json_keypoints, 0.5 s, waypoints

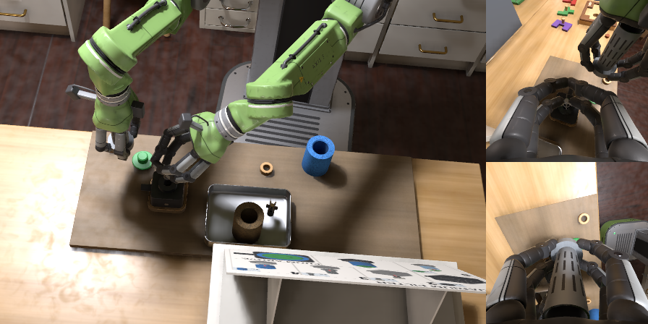R 603 -337 927, 0 0 -100, -100 7 0, 28, tips 19 -21 145, 18 23 145, -18 21 145, -18 -22 145. L 650 -243 942, 29 -71 -65, -92 -38 1, 0, tips 18 5 143, 18 -4 142, -18 -13 146, -18 13 145. Camera 1272 -72 2021, -52 -2 -85, -16 99 7
{"right": {"points": [602.8, -337.3, 1047.3, 626.7, -339.2, 927.3, 579.1, -335.7, 927.3], "thumb": [19.1, -21.2, 145.2], "index": [18.4, 22.5, 144.9], "middle": [-18.4, 21.4, 145.1], "ring": [-18.4, -22.4, 145.1]}, "left": {"points": [615.4, -158.2, 1019.6, 640.6, -246.8, 942.0, 659.1, -239.2, 941.9], "thumb": [18.4, 5.4, 143.2], "index": [18.4, -4.0, 142.2], "middle": [-18.4, -12.6, 145.5], "ring": [-18.4, 12.6, 145.4]}}

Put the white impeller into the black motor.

{"right": {"points": [602.5, -336.2, 1048.2, 619.2, -337.6, 928.2, 586.0, -335.2, 928.2], "thumb": [17.2, 10.0, 129.1], "index": [24.9, -22.4, 116.0], "middle": [-10.4, -20.6, 120.7], "ring": [-12.4, 20.6, 119.1]}, "left": {"points": [615.8, -158.4, 1007.7, 641.4, -247.1, 930.4, 659.9, -239.5, 930.3], "thumb": [18.3, -16.2, 129.7], "index": [18.4, 24.9, 122.2], "middle": [-18.4, 25.4, 120.5], "ring": [-18.4, -25.9, 120.4]}}
